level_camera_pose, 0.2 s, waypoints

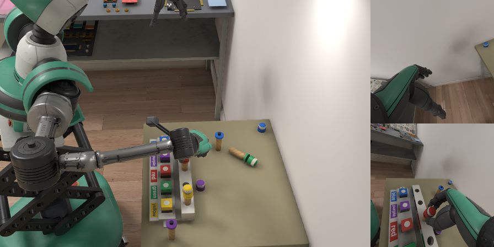R 9 862 811, -19 96 20, 58 -5 81, 20, tips 15 28 125, 23 64 125, 5 61 126, -10 43 56, -22 42 51. L -51 673 1258, 0 100 0, -91 0 -42, 96, tips 15 12 123, 21 -106 124, 4 -106 125, -13 -107 122, -28 -104 102. Base. Camera 960, 1 67 74, 100 -1 0
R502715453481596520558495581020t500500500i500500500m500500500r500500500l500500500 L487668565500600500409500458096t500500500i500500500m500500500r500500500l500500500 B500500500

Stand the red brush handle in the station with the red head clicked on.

R502716453481596520558495581004t502523493i498489497m500488495l501499501
